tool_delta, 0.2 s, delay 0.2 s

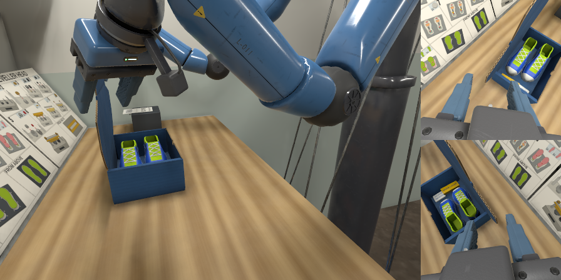R -289 72 752, -14 71 -69, -99 -3 17, 45. L -165 70 377, -53 70 47, 69 4 72, 54. Base. Camera 322, -1 35 93, 100 3 0

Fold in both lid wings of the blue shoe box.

R500500514500496500500 L500500514500496500491 B500500500
